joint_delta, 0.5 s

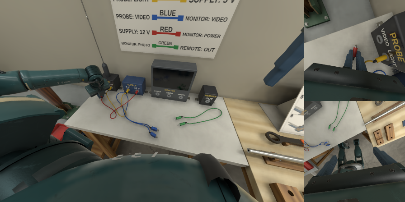R joints 148 38 -107 108 -41 98 -114, 323 -142 1207, 0 0 -100, 0 -100 0, 110. L joints 89 90 -106 112 -122 77 -80, 376 526 871, 15 40 -91, 94 -34 1, 11. Torso joints 372. Base. Head 26 46. Camera 102 36 1301, 62 31 -72, 44 -90 0

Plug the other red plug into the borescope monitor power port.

L514510523509516531480489
